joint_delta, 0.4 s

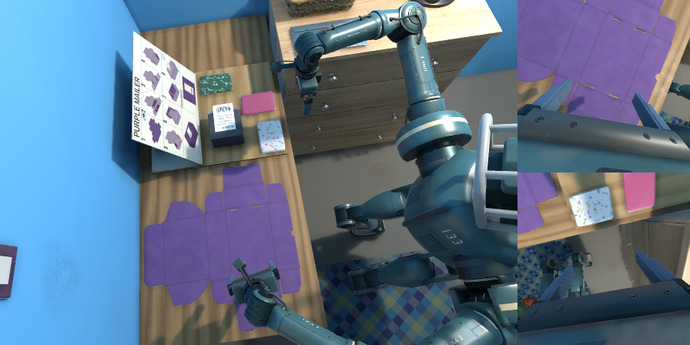R joints -3 113 16 102 115 -96 17, 365 -442 1006, 0 0 -100, 0 -100 0, 110. L joints 112 16 -124 62 -39 59 -52, 609 58 908, 11 -42 -90, -98 -18 -4, 110. Torso joints 275. Base. Camera 546 102 1822, -1 -35 -94, -99 15 -5

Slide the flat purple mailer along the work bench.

R500500500500500500500500 L501493472476437553413500 B500500500
